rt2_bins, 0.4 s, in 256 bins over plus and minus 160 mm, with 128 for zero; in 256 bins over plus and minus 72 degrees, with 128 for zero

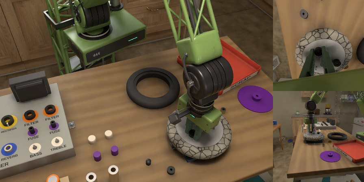R 817 -88 66, 0 0 -100, -99 -11 0, 21. Base. Camera 1107 -507 769, -55 40 -73, 58 81 0

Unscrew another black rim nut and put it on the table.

0 128 128 128 128 128 132 166 128 128 128
